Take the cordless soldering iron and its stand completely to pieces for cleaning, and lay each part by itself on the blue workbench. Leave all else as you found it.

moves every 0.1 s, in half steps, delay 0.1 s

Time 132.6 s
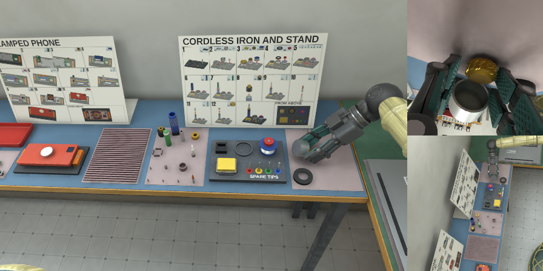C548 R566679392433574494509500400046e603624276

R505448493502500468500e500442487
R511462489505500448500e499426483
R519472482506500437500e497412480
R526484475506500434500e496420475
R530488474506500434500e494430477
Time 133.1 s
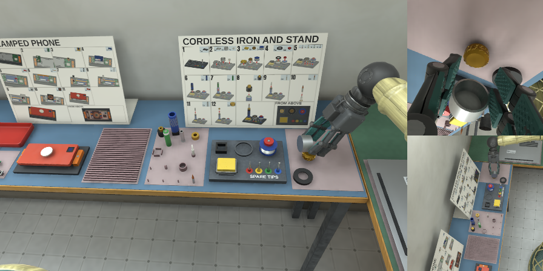C548 R569669388466594497509500400046e603605271

R530492474506500434500
R529496472506500434500
R528498471506498434500
R529502469505498435500e484452502
R531504471505500435500e481460512
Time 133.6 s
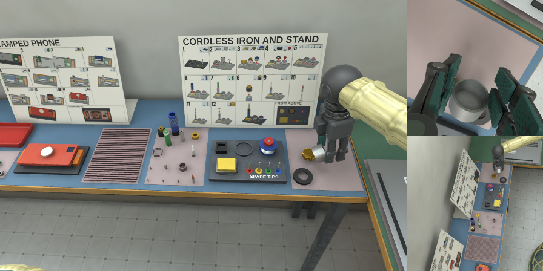C548 R577667381526597503509501400046e600589268

R531506471506502434500e479464519
R528508471506500434500e475468530
R525512473506500434500e472476542
R523518477505500435500e468484556
R519524482505502435500e463496572
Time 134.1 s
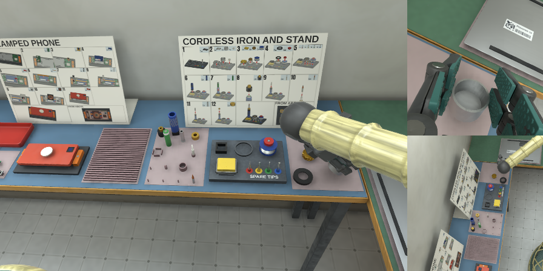C548 R585670373575565508509501400046e594582276

R513528487506502437500e460504582
R503526495503500459500e465508568
R499522498e477498539
R499512498e488498517
R499504498
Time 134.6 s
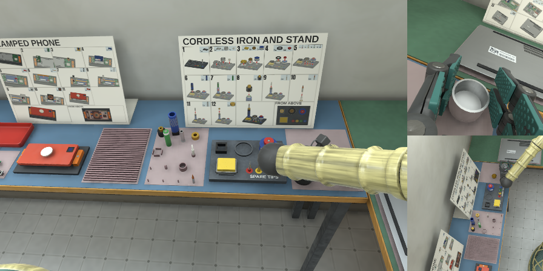C548 R587675371594534509509500400046e587582289

hold
hold
R499504498500500500515
R499504498500500500512
hold
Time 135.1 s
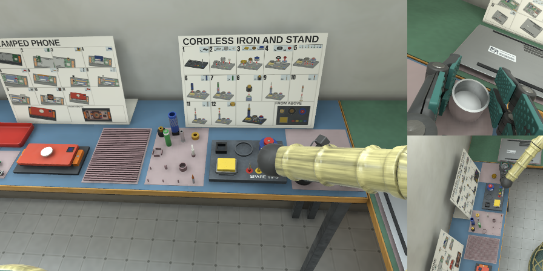C548 R587676371594534509509500400058e587582289

hold
R500500500
hold
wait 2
R496476501499510506500e479466506
R490454503498522514500e454428513
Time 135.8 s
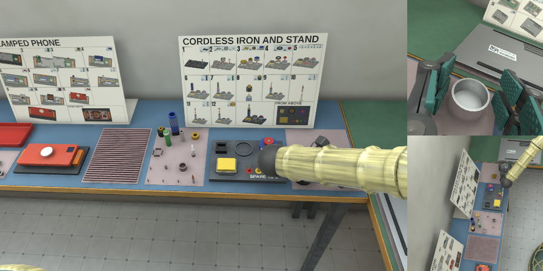C548 R587675371593536506507500400059e585579289

R469448512503536526500e450436521
R451458518504550535500e470478523
R441470526507560541500e488512527
R426478532513570549500e496532531
R410482538522578551500e489522531
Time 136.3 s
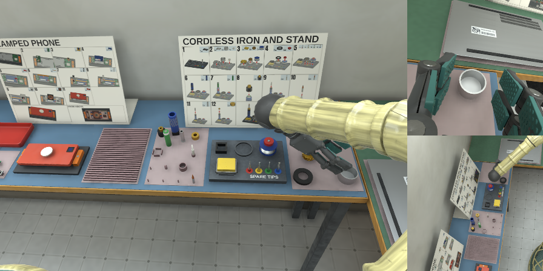C548 R574665376571564470460501408059e579575296

R405486541528580549500e468484528
R404486543537580544500e476474511
R403484545545582538500e504492489
R406486546549582533500e525506473
R409492546551580526500e527502466
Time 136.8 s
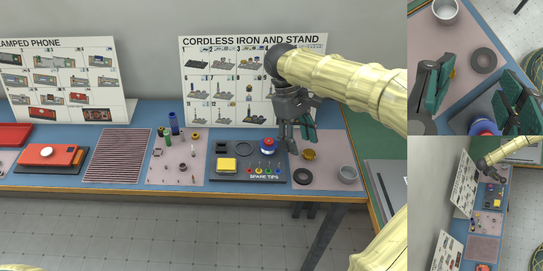C548 R550662388516594469409502459059e576573297

R414500542552576518500e524494463
R435514531544564511500e520490467
R461524518533548507500e513492474
R483520508518526504500e509498485
hold
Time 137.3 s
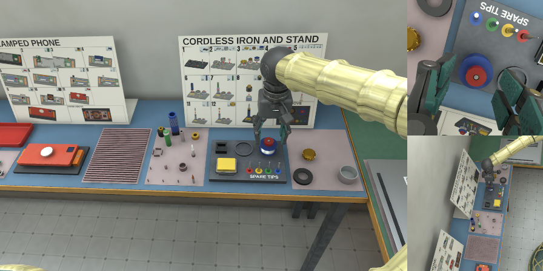C548 R536665395500600499400500508059e580571291

hold
hold
hold
R498510501502500499478
R498518501
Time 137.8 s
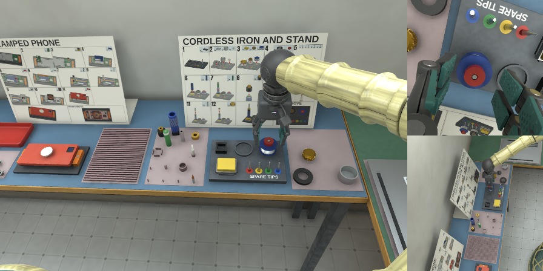C548 R536666395500600500400500509058e580571291

R500520500
R500516500
R500510500
hold
hold
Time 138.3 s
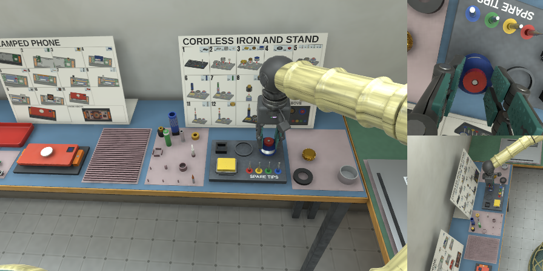C548 R536669396500600500400500509037e580572292

hold
R500500500500500500463
hold
hold
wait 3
R499500498500488500500
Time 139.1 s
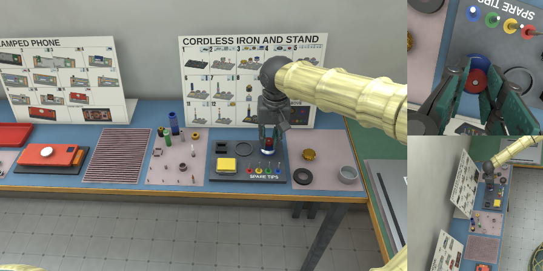C548 R536669396500600500400500509023e580572292

R499500498500474500500e507514499
R500500500500460500500
R500500500500446500500
R500500500500424500500e517528499
R500500500500406500500
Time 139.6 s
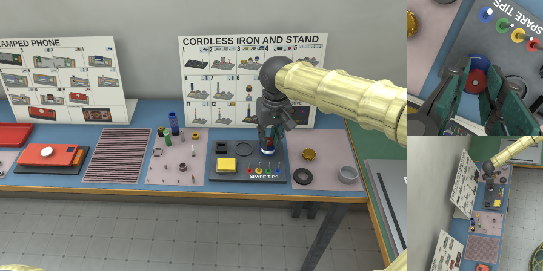C548 R536669396500600500403500474023e583576291

R500498500500396500500e519534498
R498498501500396500500
R500498500501396502500e516532498
R500498500501394502500
R501498502503394500500e514532499
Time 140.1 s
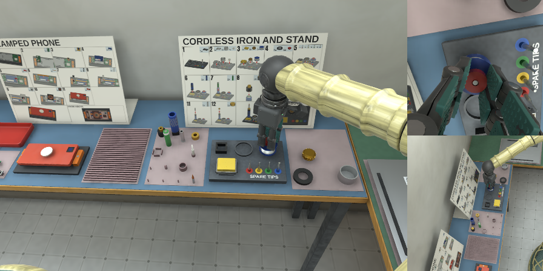C548 R536669395500600500466500406023e587584291

R501498502503396500500
R500498503503396500500e513528497
R500498503503396500500
R500498503503396500500e512528499
R500498503503396500500
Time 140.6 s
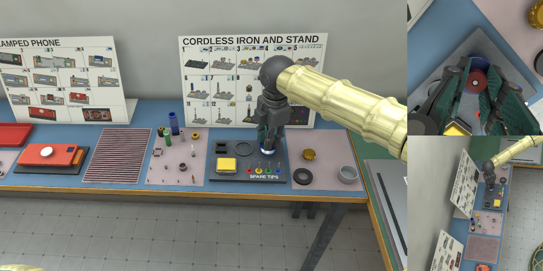C548 R536669395500600499558499419023e590592291

R500498503503396500500e509524498
R500498503503394500500
R500498503504394502500e510524497
R500498503502402503500
R500498503501438502500
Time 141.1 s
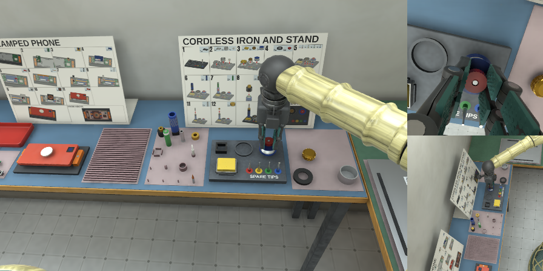C548 R536669395501600500600499502023e591597291

hold
hold
hold
R500498503501500502515
R500498503501500502514
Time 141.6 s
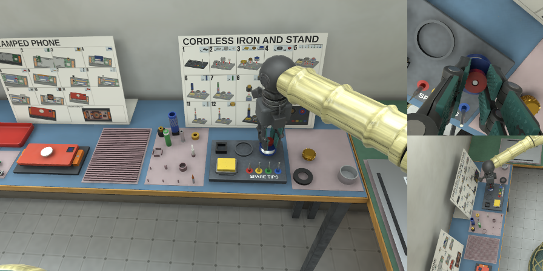C548 R536669395500600499598500521023e592597291

hold
hold
R497500500500524500500e500502500
R498500501500564500500
R498500501500592500500e496484498
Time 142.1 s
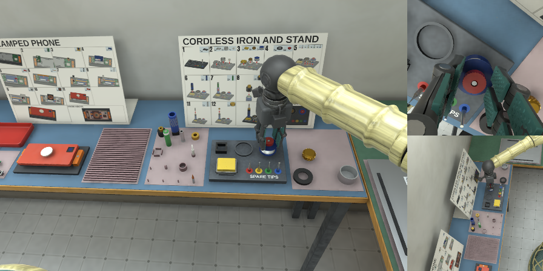C548 R536669396500600500600500508037e591597291

R498498501500602500500e494482499
R499500498497602500500e494482499
R500500500497602500500
R500498500500604500500e491476502
R500498500500604500500
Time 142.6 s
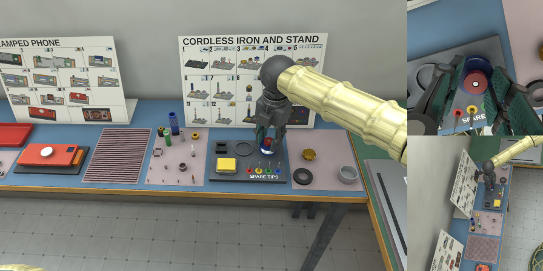C548 R536669396500600500565500424037e589591291

R502500499500604500500e492478499
R500500500499604498500e490478500
R497500500497606500500
R498496501500608500500e488472501
R497498500500608500500
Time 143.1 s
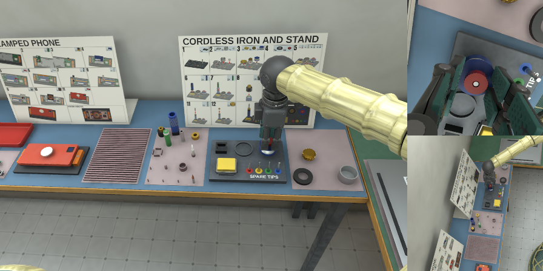C548 R536669396500600500473500404037e586584291

R502500499500608500500e486472501
R500500500500608500500
R500500500498608501500e484470502
R498498501498606501500e482470504
R498500501499606498500e480468503
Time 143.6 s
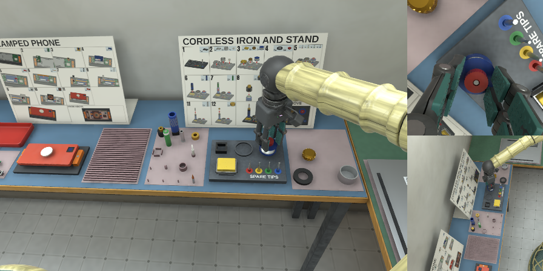C548 R536669396500600500404500471037e582576292

R500500500499608498500
R499498498500608500500e474460503
R499498498500608500500e474462503
R500498500498608501500
R500498500498608501500e467460506
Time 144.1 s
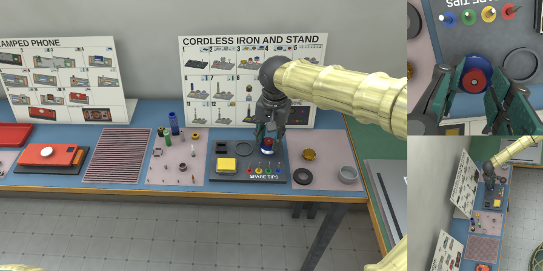C548 R536669396500600500424500565037e575565293

R498498501500608500500e467460506
R500500500500606500500e462460507
R500500500500606500500e456458509
R498498501499608498500e453456509
R497498500499608498500
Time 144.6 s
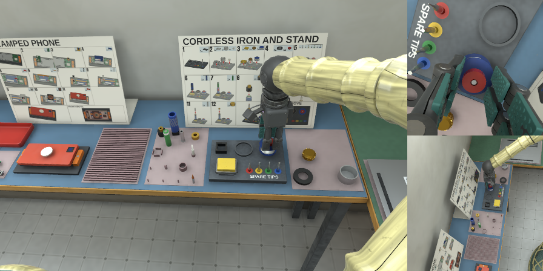C548 R536669396500600500514500599037e564554295

R500500500500598500500e450460511
R500498500500558500500
R502498499500520500500
R500500500
hold
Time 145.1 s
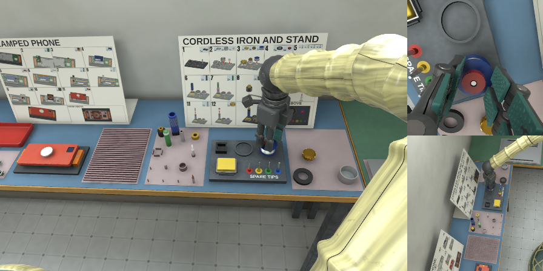C548 R536669396500600500565500576037e557548297

R498500501500498500463
hold
hold
hold
R501498502500490500500
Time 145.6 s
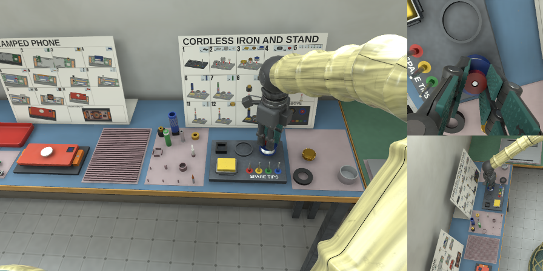C548 R536669395500600500565500576023e557548297

R500498503500452500500e528520493
R500498503502412499500
R501498502501394502500e554546488
R501498502501392502500e556550487
R500498503501390502500
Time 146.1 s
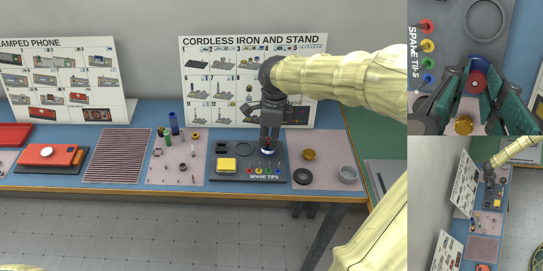C548 R536669395500600499507501600023e567557294

R500498503501390502500e547546491
R500498503501390502500
R500498503501390502500e541546491
R500498503503390500500
R500498503502392503500e534544491
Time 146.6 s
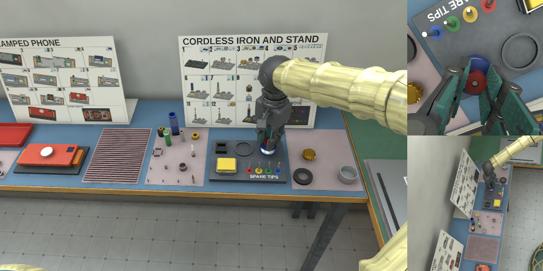C548 R536669395501600499420501559023e577568293

R500498503502392503500e532546492
R500498503501390502500e529542492
R500498503501390502500
R500498503502390503500e525540496
R498498501502390503500
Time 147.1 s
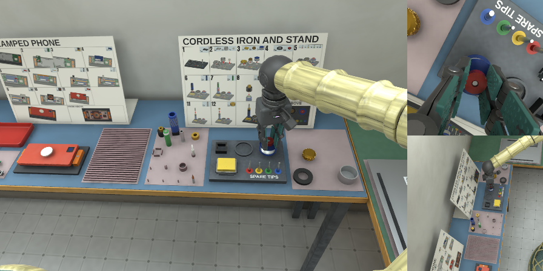C548 R536669395501600499407501464023e583578292

R498498501501390502500e521534494
R498498501501390502500e519536498
R498498501501392502500e518534496
R498498501501392502500e516534498
R498498501501392502500
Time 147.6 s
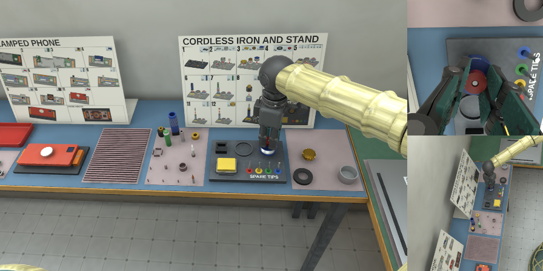C548 R536669395501600500480500402023e588586291

R498496501501394502500e512528499
R498496501501396502500
R498496501501396502500e510526500
R497496500501396502500
R497496500501398502500e510526497
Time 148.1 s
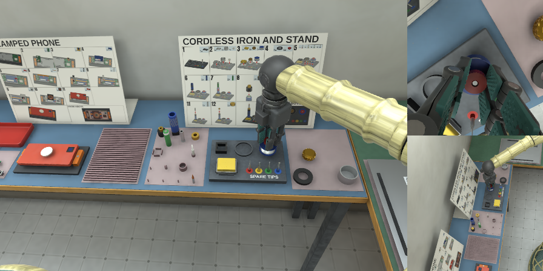C548 R536669396501600500571499429023e590592291

R497496500501398502500
R497496500501398502500e509524498
R497496500501398502500
R497496500501428502500
R497496500500468503500e504512499
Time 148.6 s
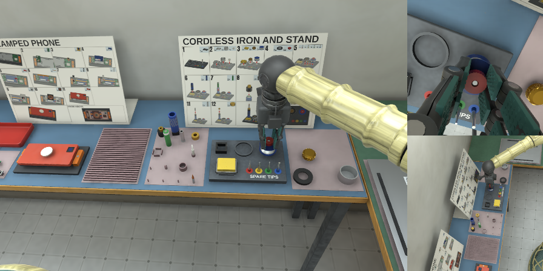C548 R536669396501600500599499514023e591597291

hold
hold
R499498498501502502514
hold
hold
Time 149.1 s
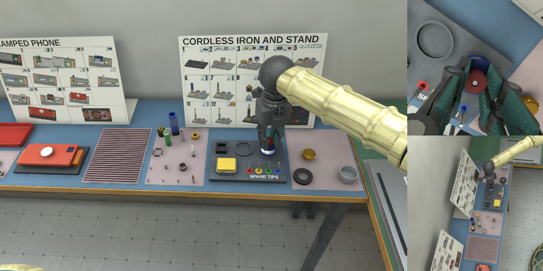C548 R536669395501600501598499520029e592598291

R500500500498500501500
hold
R500500500500530500500
R500500500500572500500e496486501
R498498501498596501500
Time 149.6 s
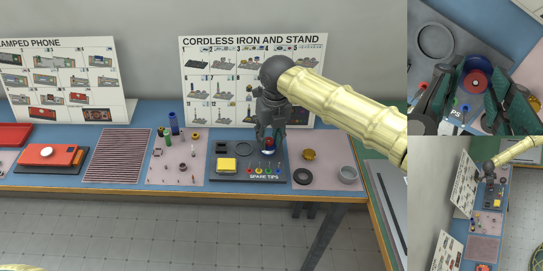C548 R536669395500600500600500505037e592597291

R498498501498602501500e494482499
R500498500499604498500
R500500500499602498500e493480501
R498498501500602500500
R497500500500602500500e495480497
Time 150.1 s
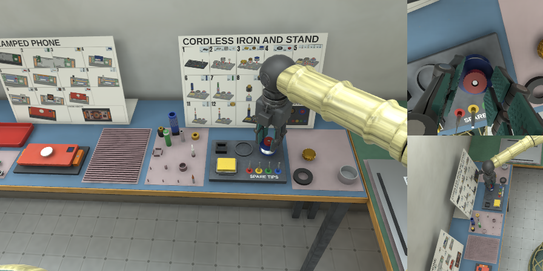C548 R536669396500600500562500422037e589591291

R500498500500604500500
R500500500500606500500e490476500
R500500500498608501500e490476500
R498498501498608501500e488476501
R500498500499608498500
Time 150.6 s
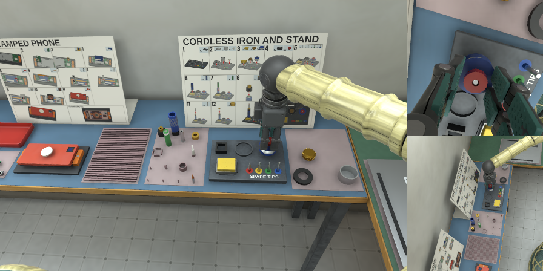C548 R536669396500600500469500405037e587584291

R499500498499608498500e484470502
R498498501500608500500
R500500500498606501500e486472501
R500498500500606500500
R497500500500608500500e481468502
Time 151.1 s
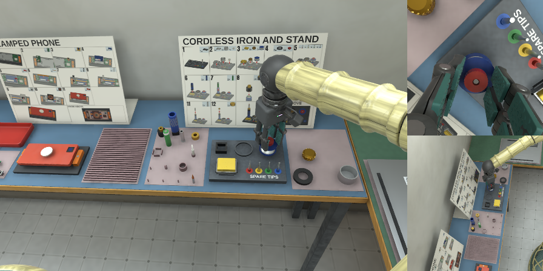C548 R536669396500600500403500474037e582575291

R498498501500608500500
R500500500498608501500e475464504
R500498500498608501500e475464504
R500498500499608498500e472464504
R500498500499608498500
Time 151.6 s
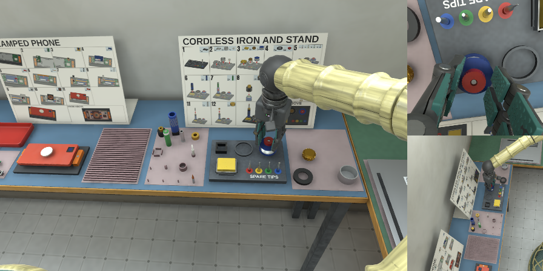C548 R536669396500600500427500568037e575566293

R498498501500608500500e464458506
R500498500500608500500
R500500500498606501500e459458509
R498500501500608500500e456458509
R498500501500608500500
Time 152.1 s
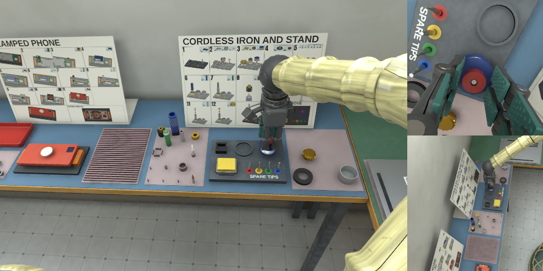C548 R536669396500600500518500598037e564554295

R499498498500590500500e455464507
R500496500500550500500
hold
hold
hold
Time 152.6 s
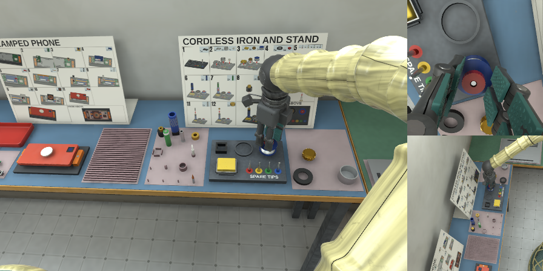C548 R536669396500600500565500576037e558549296

R499500498500500500463
hold
R500500500
hold
R500500503500482500500
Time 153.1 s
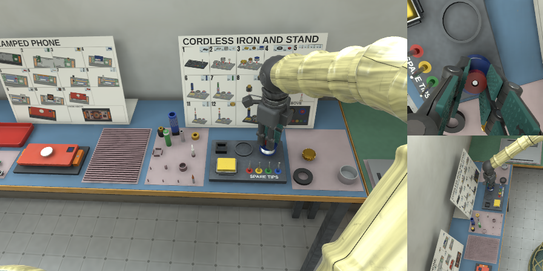C548 R536669395500600500565500576023e558549296

R500498503500442500500e530524497
R500498503500408500500e547538491
R500498503500392500500e551546490
R500498503501390502500
R500498503501390502500e547546491
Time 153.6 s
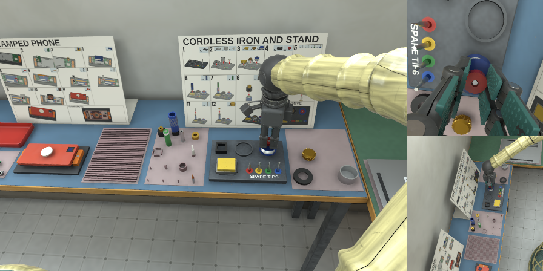C548 R536669395500600499503501600023e568558294

R500498503503390500500e545548493
R500498503501390502500
R500498503501390502500e535544493
R500498503501390502500e535546493
R498498501501390502500
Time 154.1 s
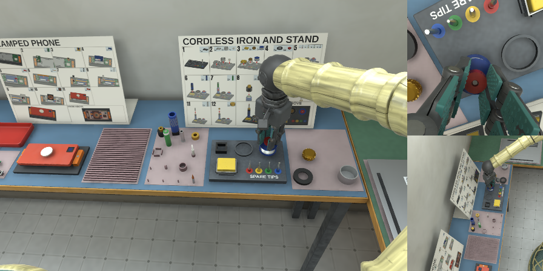C548 R536669395501600499417501556023e578569292

R498498501502392503500e529542495
R498498501502392503500
R498498501502390503500e526540495
R498498501501390502500e525542496
R498498501501392502500
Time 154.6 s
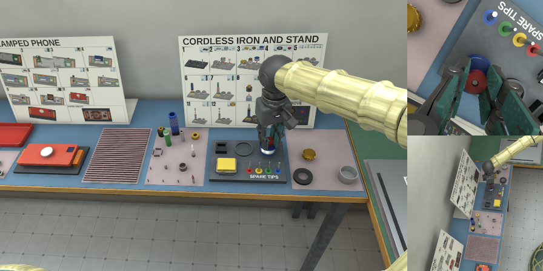C548 R536669395501600500405501469023e583577292

R498498501501392502500e518534496
R498498501501392502500
R498498501501392502500e516534498
R498498501501392502500
R498498501500392503500e514532499
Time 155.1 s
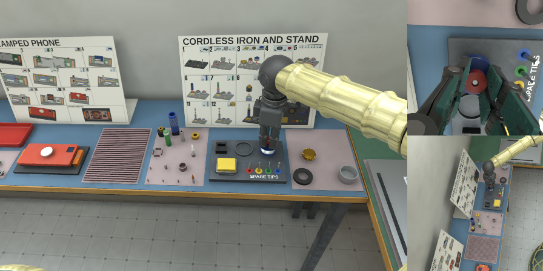C548 R536669395501600500485500401023e588587291

R498498501501394502500
R498498501501398502500e512528499
R498498501501398502500
R498498501501396502500e508526501
R497498500501396502500
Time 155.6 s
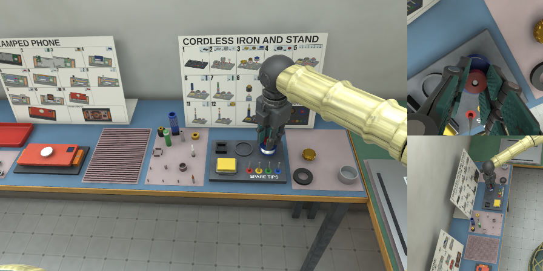C548 R536669395501600500573499432023e590593291

R497498500501398502500e509524498
R497498500501398502500
R497498500501402502500e507524499
R497498500501436502500
R497498500501474502500
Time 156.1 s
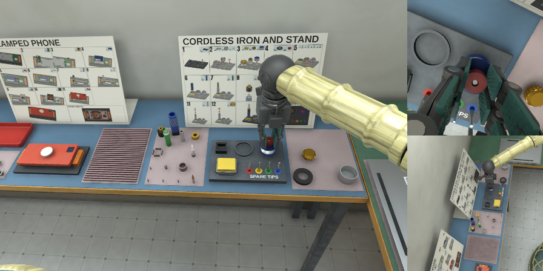C548 R536669395501600500599499516023e592598291

hold
hold
R498498501500502503514
hold
R497498500501500502500
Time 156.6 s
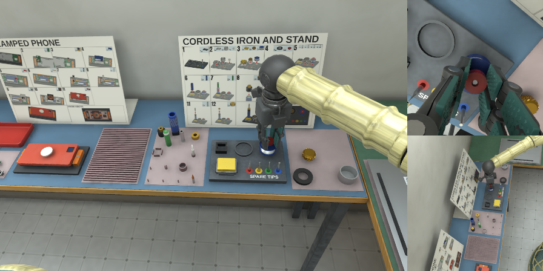C548 R536669396500600500598500521028e592598291

R499500498
R502500499500504500500
R500500500500538500500e498494501
R500500500500578500500e496486501
R500500500498600501500e494482499
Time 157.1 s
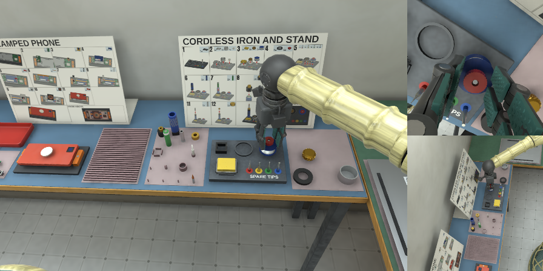C548 R535669396500600500600500502037e592597291

R500498500498602501500e494482499
R498498501499602498500e493478501
R497500500499602498500
R497498500500602500500e491478502
R500498500500602500500
